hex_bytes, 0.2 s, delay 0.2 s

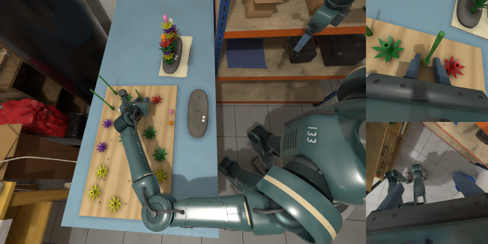R 404 481 472, 0 100 0, 74 0 68, 110. L -243 653 344, 1 65 76, 100 0 -1, 30. Base. Camera 681, -8 94 33, 100 9 0

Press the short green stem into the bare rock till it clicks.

800800800800800800000800800800800800800FFF800800800
